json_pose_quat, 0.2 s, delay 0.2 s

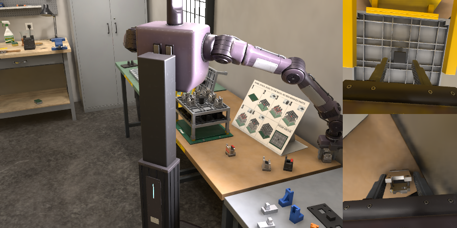R 363 -675 22, 17 8 -98, 40 -91 0, 56. L 724 218 186, 66 -57 -49, 65 76 0, 50. Base. Camera -1256 -723 906, 79 45 -41, 49 -87 -2
{"right": {"position": [0.363, -0.675, 0.022], "rotation": [0.021, -0.974, -0.206, -0.093], "gripper": 0.056}, "left": {"position": [0.724, 0.218, 0.186], "rotation": [0.474, 0.302, 0.808, -0.175], "gripper": 0.050}, "base": [0.000, 0.000, 0.000]}

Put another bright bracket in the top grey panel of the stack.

{"right": {"position": [0.364, -0.676, 0.023], "gripper": 0.023}, "left": {"rotation": [0.475, 0.301, 0.808, -0.175]}}
